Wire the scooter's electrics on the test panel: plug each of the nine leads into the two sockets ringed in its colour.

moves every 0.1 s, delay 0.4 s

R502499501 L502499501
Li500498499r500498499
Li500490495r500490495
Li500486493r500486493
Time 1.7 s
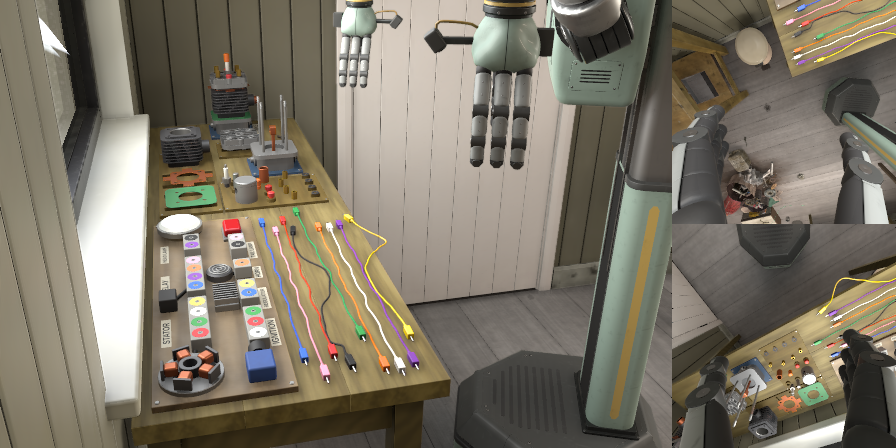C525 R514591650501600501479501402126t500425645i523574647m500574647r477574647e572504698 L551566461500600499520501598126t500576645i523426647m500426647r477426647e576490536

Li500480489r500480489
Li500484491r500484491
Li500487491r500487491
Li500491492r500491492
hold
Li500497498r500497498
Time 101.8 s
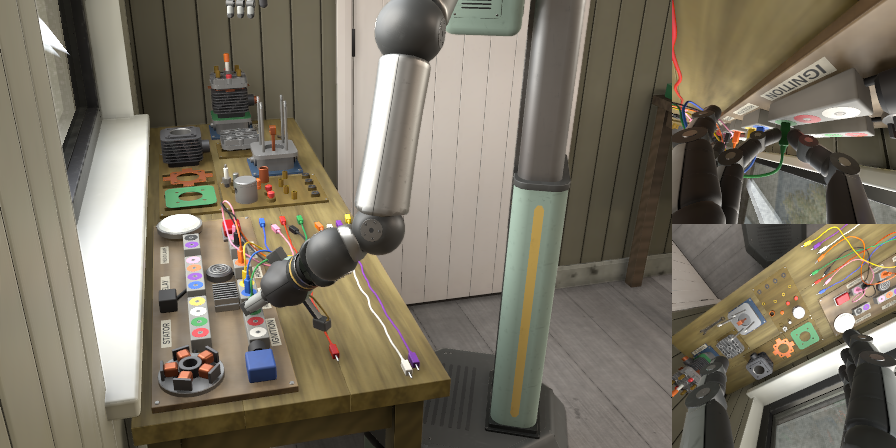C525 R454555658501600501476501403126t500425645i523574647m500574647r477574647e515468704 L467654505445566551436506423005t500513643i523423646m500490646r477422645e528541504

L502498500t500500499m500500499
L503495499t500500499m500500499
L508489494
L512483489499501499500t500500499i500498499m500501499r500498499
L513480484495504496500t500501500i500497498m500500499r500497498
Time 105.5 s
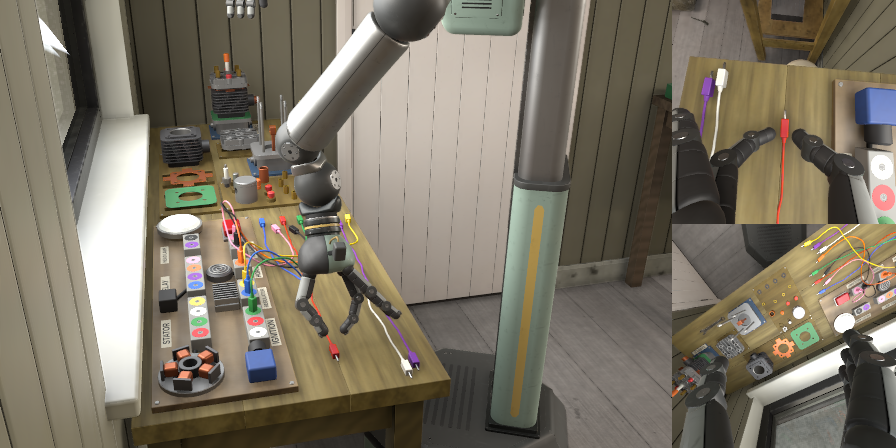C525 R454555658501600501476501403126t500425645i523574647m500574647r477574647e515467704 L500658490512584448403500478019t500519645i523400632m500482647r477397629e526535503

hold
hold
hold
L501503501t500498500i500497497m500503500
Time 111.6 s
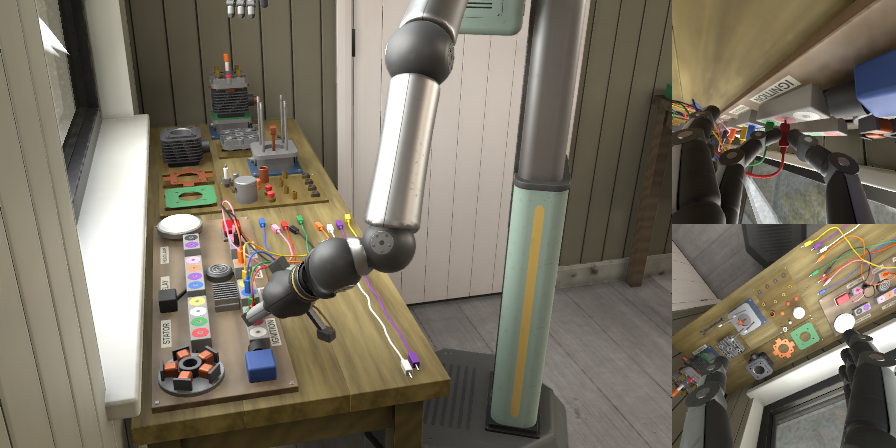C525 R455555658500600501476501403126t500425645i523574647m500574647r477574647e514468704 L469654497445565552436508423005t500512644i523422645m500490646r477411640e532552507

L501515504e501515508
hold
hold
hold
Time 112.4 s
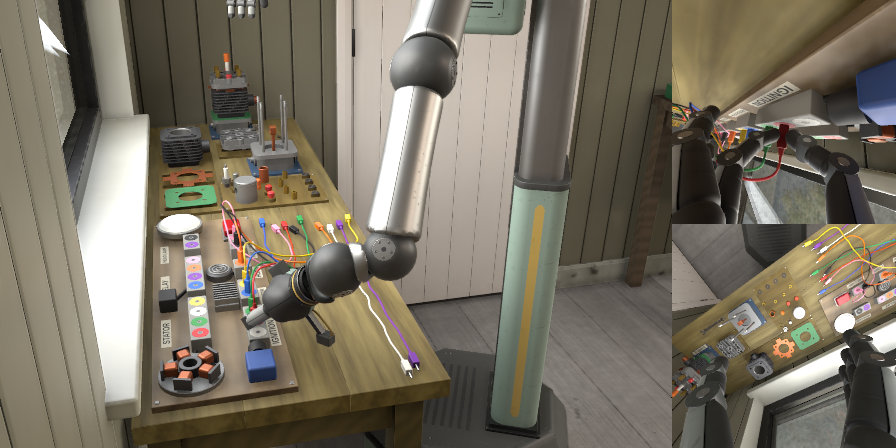C525 R455555659500600501476501403126t500425645i523574647m500574647r477574647e514468703 L469655497445565552436508423004t500511642i523422644m500489646r477411640e533558509

hold
L502497501
hold
Lt500479489i500501501m500536478
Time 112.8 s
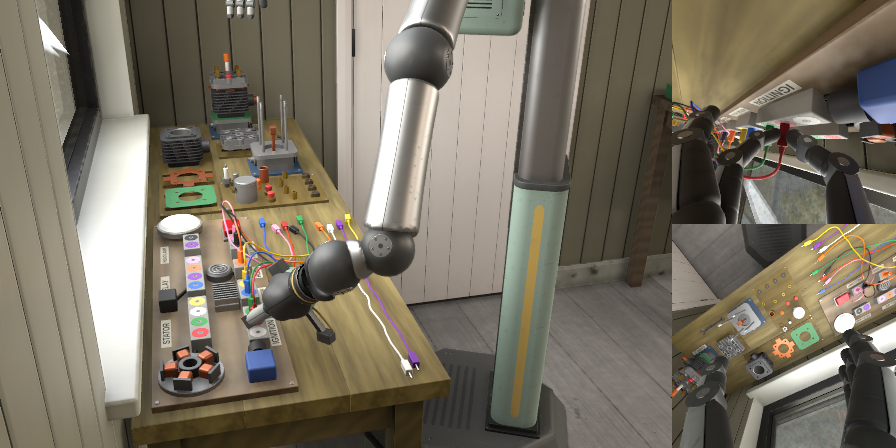C525 R454555658501600501476501403126t500425645i523574647m500574647r477574647e514468703 L469655497446565552437509423005t500511643i523422644m500489646r477411640e531553508

Lt500483492m500530484
L501498501t500494498i500501500m500511496
Lt500501500i500500499m500501500
L502497501i500499499m500500499
L504495499t500501499m500500499
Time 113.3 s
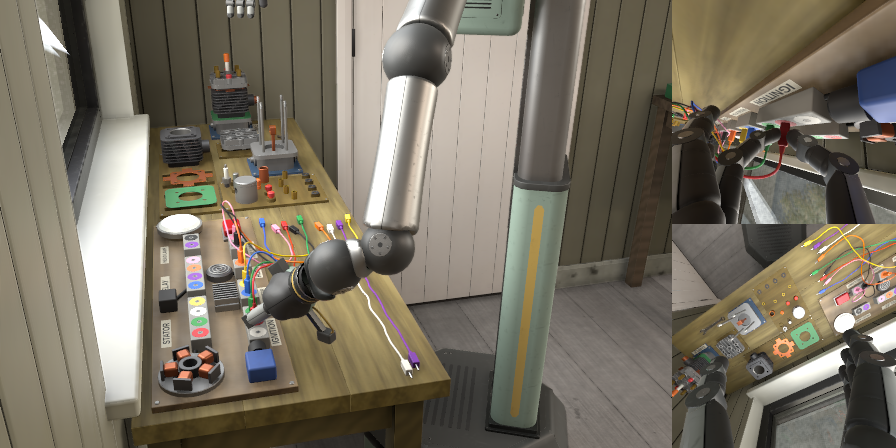C525 R454555658501600501476501403126t500425645i523574647m500574647r477574647e515467704 L469655497446566552437509423005t500512643i523422645m500489647r477411640e531552507

L508489494m500500499
L512482488499501499500t500501500i500498500m500500499r500499499
L513478484496504496500i500496498r500498498
L512476482492506493500i500489494m500498500r500492494e497453485
L509478482490507492500t500502501i500486492r500490492e501447485
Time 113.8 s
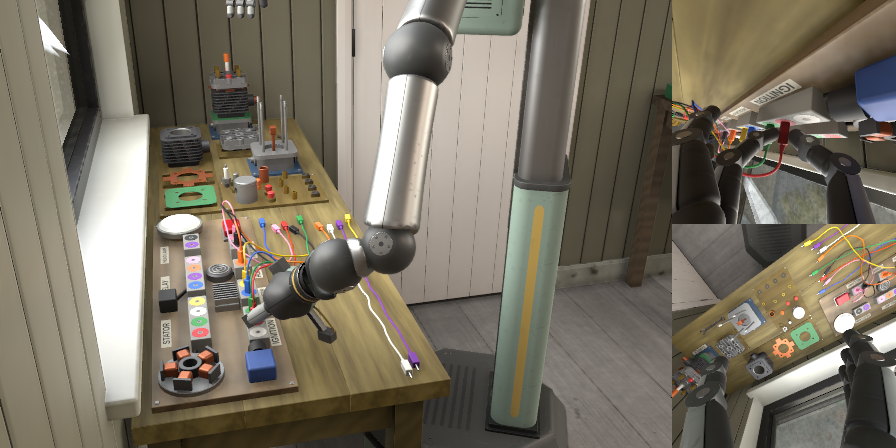C525 R454555658501600501476501403126t500425645i523574647m500574647r477574647e515467704 L469654496446566552437509423010t500514644i523422644m500487647r477411640e531551507

L508484488491507492500t500502501i500482489r500490492e509455488
L506490493492507492500i500487491r500493494
L506491494492506492500i500491493r500495496
L505491494492506493500i500495496
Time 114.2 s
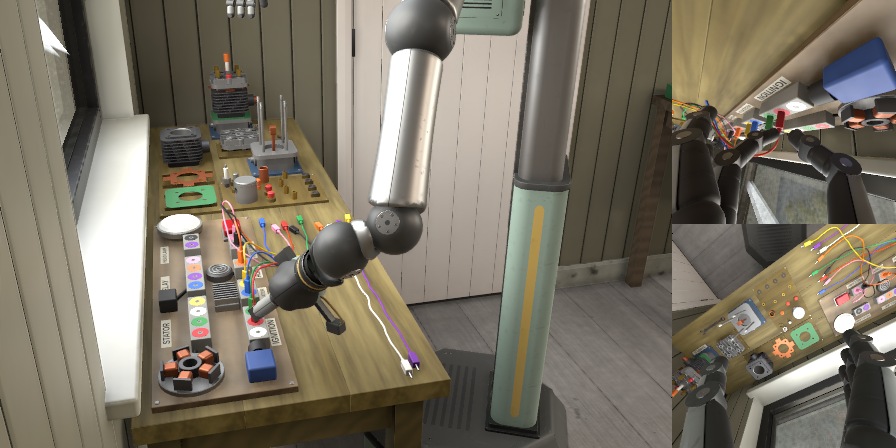C525 R454555658501600501476501403126t500425645i523574647m500574647r477574647e515467704 L474646489452572550433507426010t500514644i523418643m500487646r477410639e531538502

L506491494491507493500
L510493495487509490500
Re499501496 L517494497482512488500e498487500
L523495499478515486500
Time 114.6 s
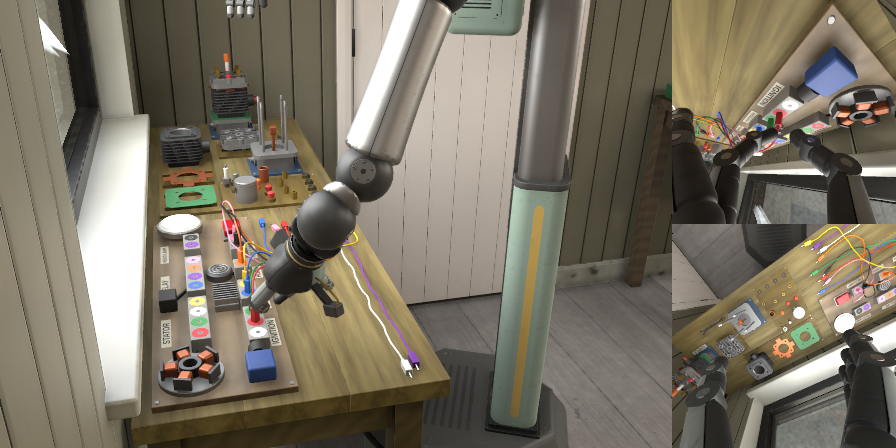C525 R454555658501600501476501403126t500425645i523574647m500574647r477574647e515467704 L476641484465582545427506432013t500516644i523401632m500485647r477399631e537522498

L528498501474517486500
L529500503472518487500
L532502503471518488500
L535504504473517491500
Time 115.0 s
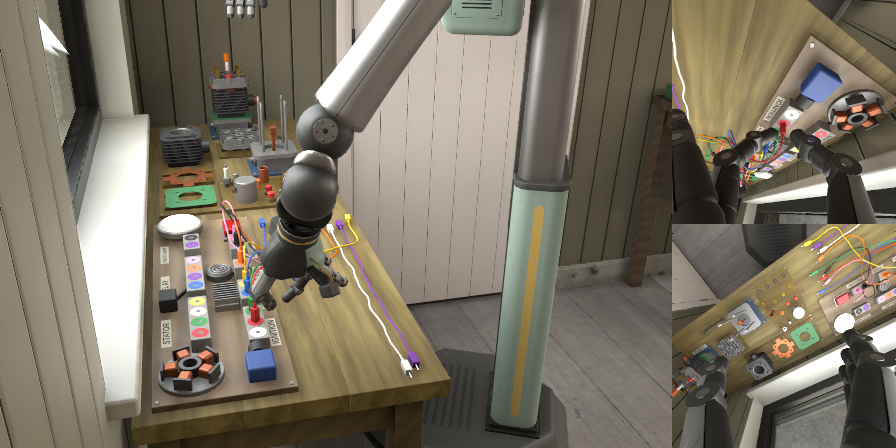C525 R454555658501600501476501403126t500425645i523574647m500574647r477574647e515467704 L480638482481593533419504441013t500516644i523398629m500485647r477398630e539516497

L541506503477514494500
L547509502483510496500
L552513501491505498500
L549515501
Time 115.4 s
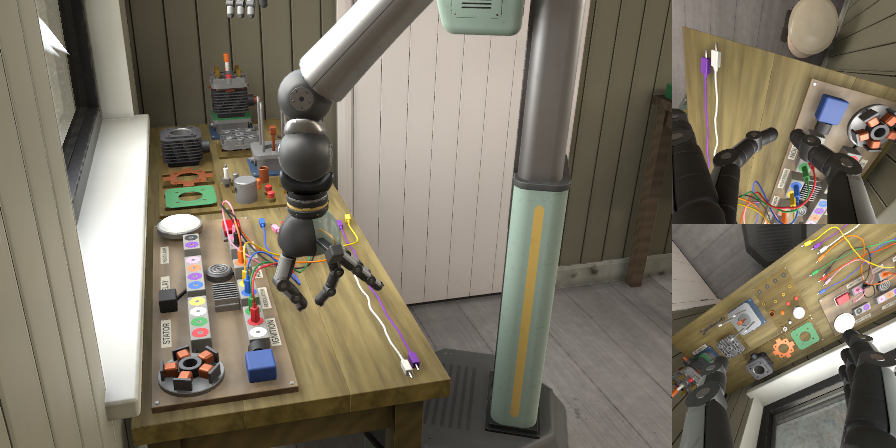C525 R454555658501600501476501403126t500425645i523574647m500574647r477574647e515467704 L493638482504600495407502464013t500516644i523398629m500485647r477398630e541510497

L542517501
L533516500
L523514500
L514510501
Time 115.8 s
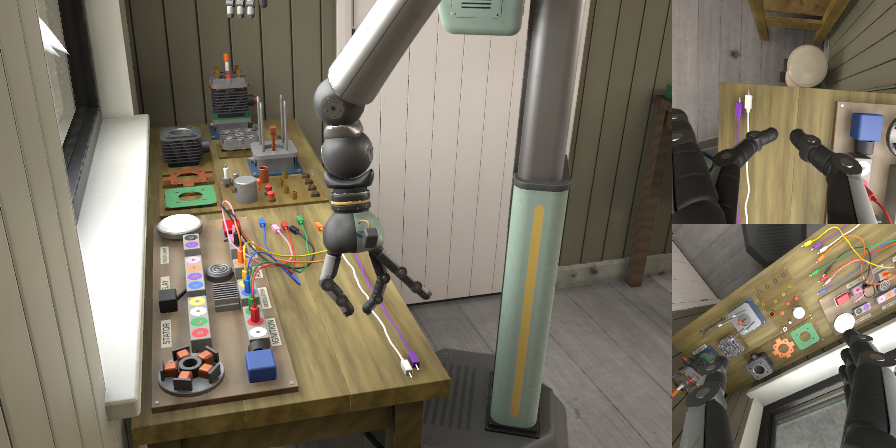C525 R454555658501600501476501403126t500425645i523574647m500574647r477574647e515467704 L512642482507595470402501479013t500516644i523398629m500485647r477398630e542507497

L506505502
hold
L501499500
hold
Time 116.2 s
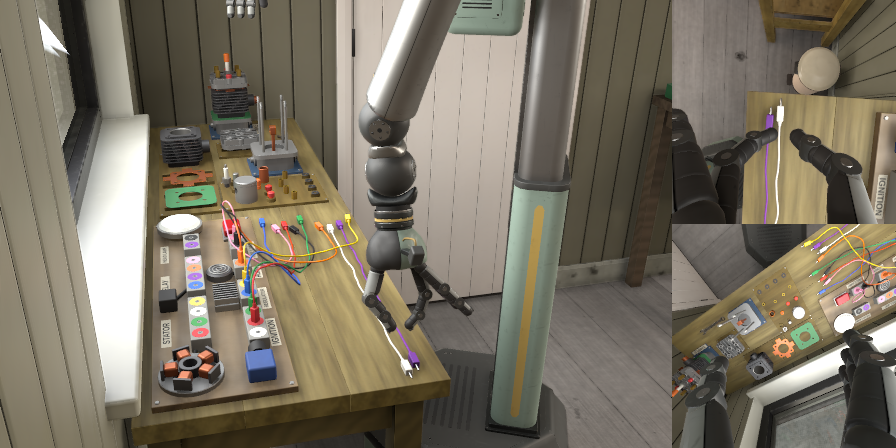C525 R454555658501600501476501403126t500425645i523574647m500574647r477574647e515467704 L527649482507595470402501479013t500516644i523398630m500485647r477398630e542507497

L502500498497500500500t500504500m500497500
L503504494491499499500
L504508489485499497500
L504512485481499496500
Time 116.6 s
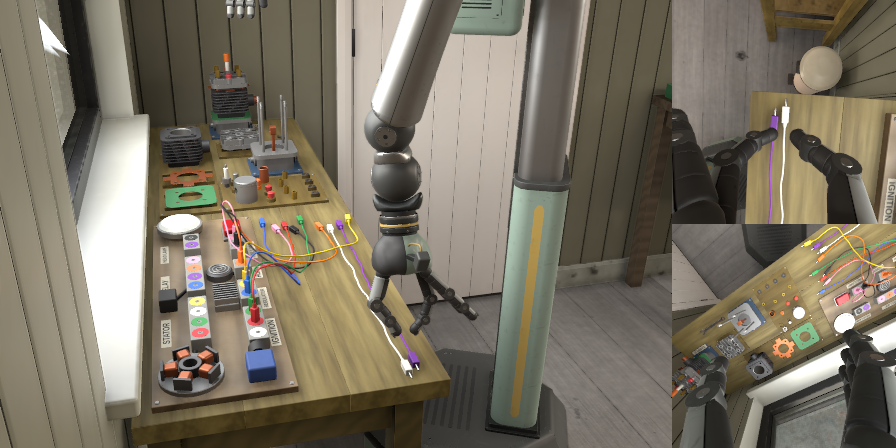C525 R454555658501600501476501403126t500425645i523574647m500574647r477574647e515467704 L528651482507595470402501479013t500516644i523398629m500485647r477398630e542508497

L504515485480499496500
L503518489482499497500
L503520494486499498500
L502518498492499499500
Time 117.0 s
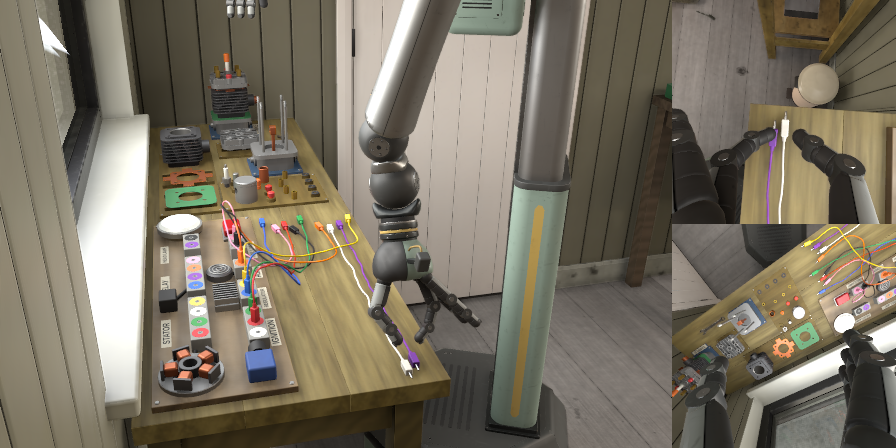C525 R454555658501600501476501403126t500425645i523574647m500574647r477574647e515467704 L529653478510589455403500478019t500519644i523398629m500483647r477398630e539513497

L501512502
L500505508
L499501513
L497499514
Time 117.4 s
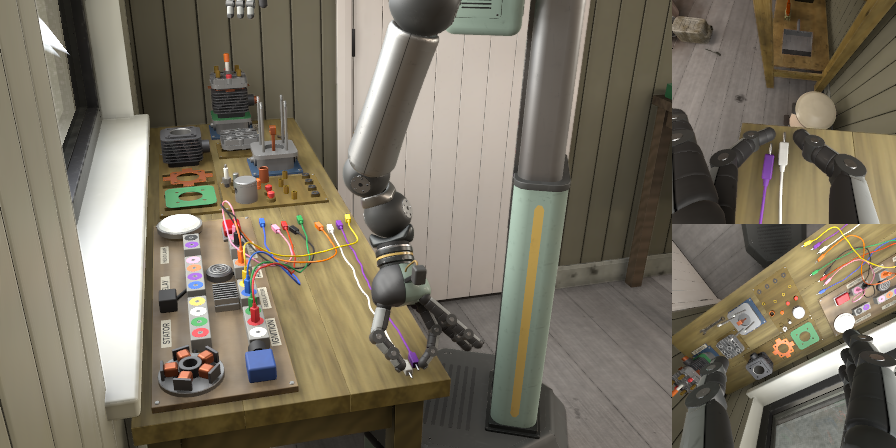C525 R454555658501600501476501403126t500425645i523574647m500574647r477574647e515467704 L530661473514576437403499477020t500520644i523398629m500482647r477398630e532530500

L498500512
L500503507
L501505503
L501504501
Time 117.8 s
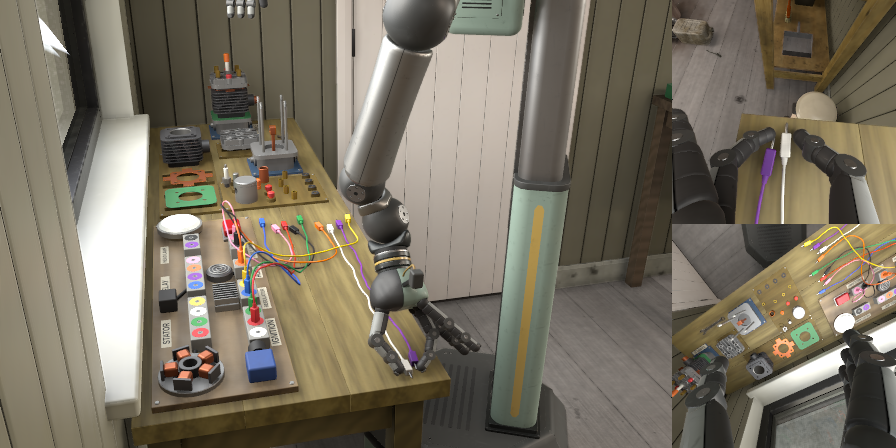C525 R454555658500600501476501403126t500425645i523574647m500574647r477574647e515467704 L529664476514575436403499477020t500520644i523398629m500482647r477398630e530535502

Lt500501500
Lt500497500m500505499r500501501
Lt500493498i500503503m500511496r500505504
L501503501t500487496i500506505m500520492r500506505
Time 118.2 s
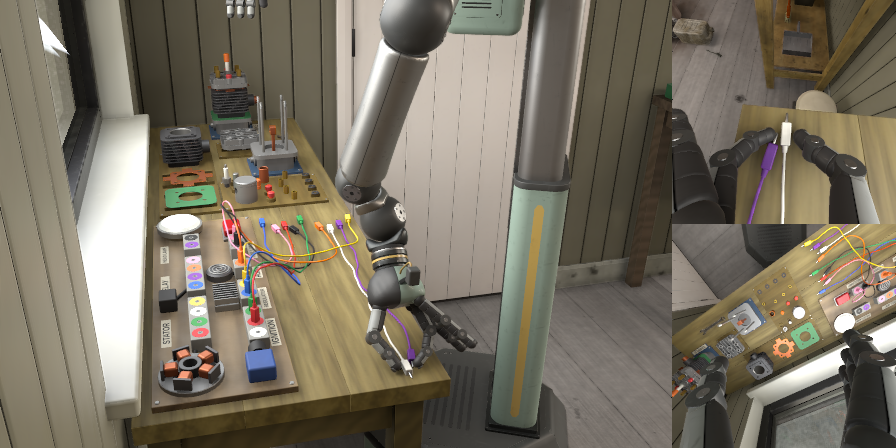C525 R454555659501600501476501403126t500425645i523574647m500574647r477574647e515467704 L529664479514575435403499477020t500520644i523398629m500483646r477398630e529537502

L502502501t500479491i500507506m500529484r500506505
L503501502t500476488i500507505m500529482r500506505
Lt500476488i500506505m500528483r500506505
Li500507505m500527484r500507505
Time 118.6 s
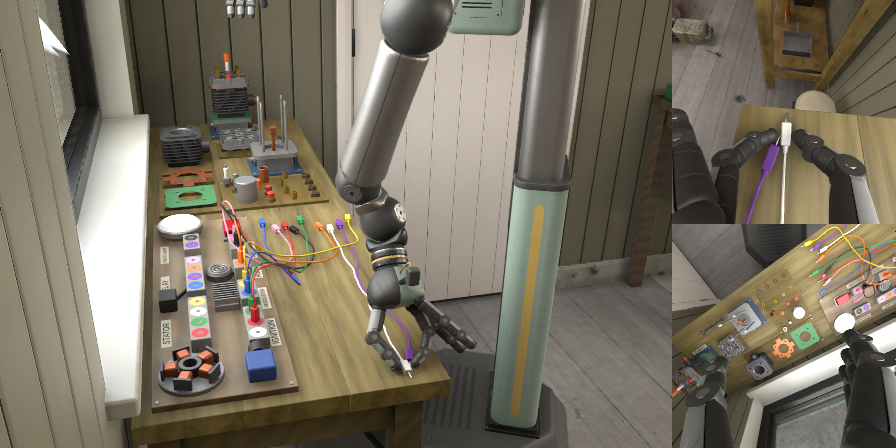C525 R454555658501600501476501403126t500425645i523574647m500574647r477574647e514467703 L528664478514575435403498477013t500518644i523399631m500488644r477400632e529537502

Li500507504
Lm500528484
Li500505503r500503502
Li500506503r500504502
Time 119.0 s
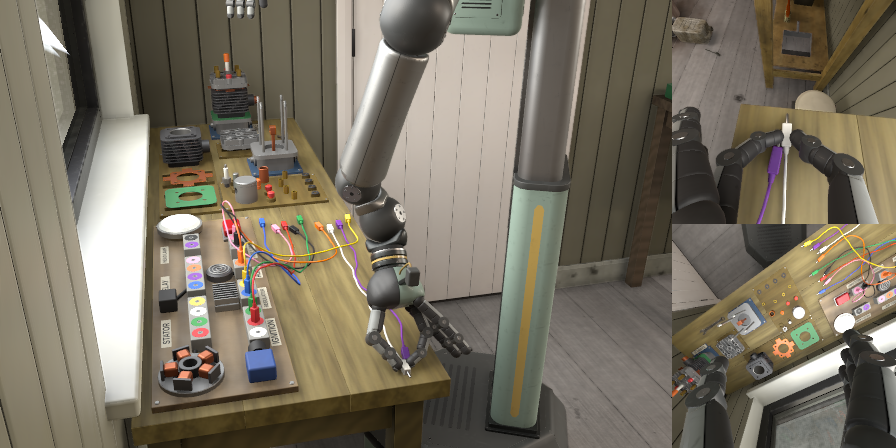C525 R454555658501600501476501403126t500425645i523574647m500574647r477574647e515467704 L528665478514575435403498477005t500515643i523407637m500492643r477407637e529537502

L502499501i500507504m500528483
L500491501
L498480500501500500500t500479490i500504502m500526485r500504502
L493470499506495501500t500485494i500503501m500519491r500505503
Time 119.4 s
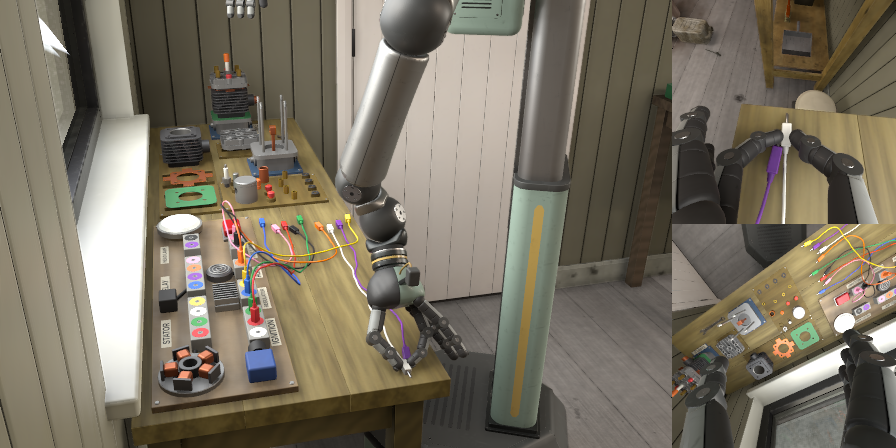C525 R454555658501600501476501403126t500425645i523574647m500574647r477574647e515467704 L528665478514575435403498476005t500515643i523414641m500492643r477412640e529537502

L489463500513490503500t500491497i500503501m500510496r500506503
L483462501518486506500t500489496m500514494r500504502
L479464503522483509500t500486494m500518491r500501500
L474471506524481511500t500483492m500522488r500501500e524464496
